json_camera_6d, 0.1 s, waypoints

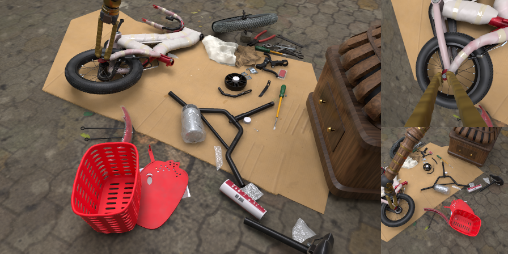R -400 -338 1457, -33 63 70, 94 26 20, 14. Camera 1033, 1 -67 -74
{"arm": {"position": [-0.400, -0.338, 1.457], "rotation": [0.059, -0.729, 0.682, 0.943, 0.265, 0.201], "gripper": 0.014}}

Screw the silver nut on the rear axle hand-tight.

{"arm": {"position": [-0.397, -0.336, 1.459], "rotation": [0.072, -0.724, 0.686, 0.943, 0.274, 0.190], "gripper": 0.011}}
